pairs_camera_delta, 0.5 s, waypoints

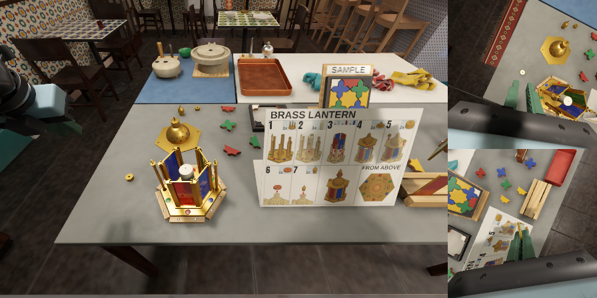R 498 -63 361, 32 45 83, 58 60 -55, 3. L -335 -41 405, -7 31 95, 98 -15 12, 16. Base. Head 0 47. Camera 555, 0 -68 -73

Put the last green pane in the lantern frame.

R: position x=-180 y=+1 z=+1 rotation rx=+0.3 ry=-15.2 rz=-16.1 grip=-3 | L: position x=+0 y=+0 z=+0 | base forward=+0 left=+0 turn_left=+0.0
